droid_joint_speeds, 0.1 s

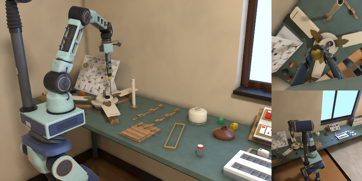R joints -3 26 23 87 -12 68 58, 528 174 256, 3 0 -100, -50 -87 -1, 31. Torso joints 321. Base. Camera -651 -1167 689, 69 65 -31, 67 -74 -3

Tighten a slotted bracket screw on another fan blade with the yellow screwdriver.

[-0.36, -0.01, -0.46, -0.06, 0.17, 0.04, 2.02, 0.84, 0.000, 0.000, 0.000, 0.00]
